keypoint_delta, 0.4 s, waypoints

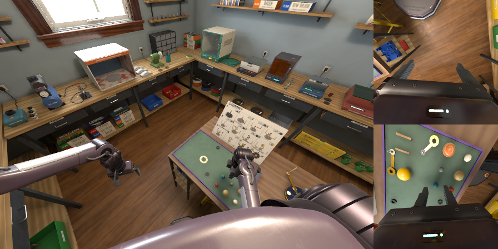R 260 729 272, 0 100 -1, -36 -1 -93, 39. L -330 715 250, 0 100 0, -97 0 -26, 110. Base. Camera 855, 0 75 67, 100 0 0

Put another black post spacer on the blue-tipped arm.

R379551535475500504524500496 L500500500499500501499501501 B500500500
